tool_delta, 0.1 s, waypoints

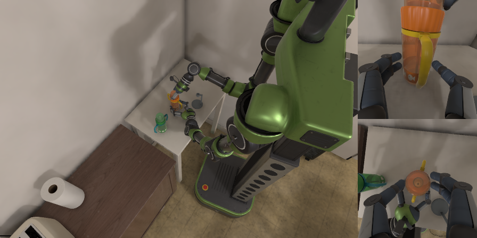R -52 1089 819, -41 89 18, 39 0 92, 50, tips 0 -33 144, 12 34 147, -12 34 146. L -42 1199 809, -67 12 73, 74 0 67, 62, tips 0 39 145, 12 -40 146, -12 -40 147. Camera 2048, -2 86 50, 100 2 0

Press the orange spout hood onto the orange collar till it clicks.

R502500495500501500514t500490501i500509500m500510500 L498501476500500500515t500511500i500489500m500490500
